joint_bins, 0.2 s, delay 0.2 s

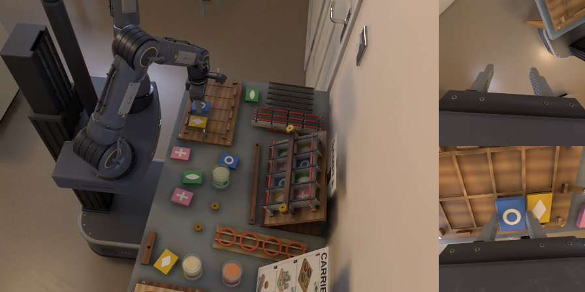R joints -61 51 -10 97 -11 50 65, 323 128 64, 5 -6 -100, -5 -100 6, 48. L joints 23 1 -11 95 -17 74 -71, 321 473 223, 0 0 -100, -64 -77 0, 65. Torso joints 467. Base. Camera 482 -830 1245, -5 55 -83, 99 11 1

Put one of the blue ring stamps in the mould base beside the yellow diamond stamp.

128 134 127 129 127 124 129 90 128 128 128 128 128 128 128 151 128 128 128 128
